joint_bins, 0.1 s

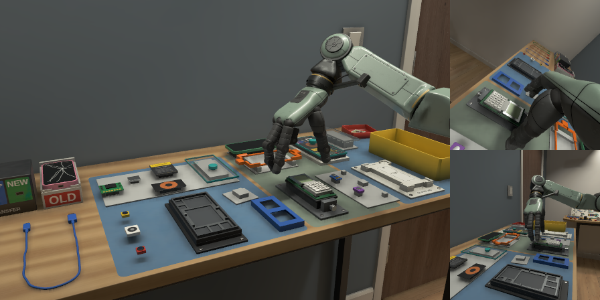R joints -64 12 100 39 -105 -62, 156 446 76, -7 -9 -99, -77 64 0, 114, tips 21 -12 148, 30 125 149, 6 118 151, -13 48 80. Torso joints 736. Base. Camera -693 214 408, 85 42 -33, 44 -90 -1

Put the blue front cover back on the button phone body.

128 128 128 128 128 128 255 128 128 128 128 128 128 128 128 128 128 128 128 128 128 128 128
